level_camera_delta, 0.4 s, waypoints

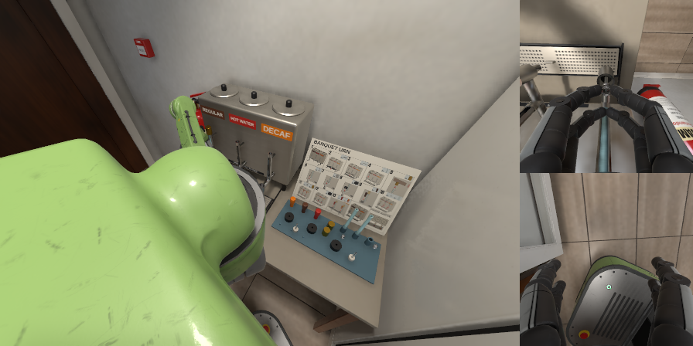R 289 1073 -180, 5 99 -14, -52 -9 -85, 126, tips 18 -74 147, 18 74 147, -18 74 147, -18 -74 147. L -264 573 691, 9 98 15, -87 0 50, 9, tips 19 12 147, 18 -13 147, -18 -7 145, -18 7 144. Base. Head 58 46. Camera 1509, 0 72 70, 100 0 0

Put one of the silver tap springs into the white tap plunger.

R500500500t500500500i500500500m500500500r500500500 L499517499500499500491t500495498i500508497m500501499r500498499 B500500500
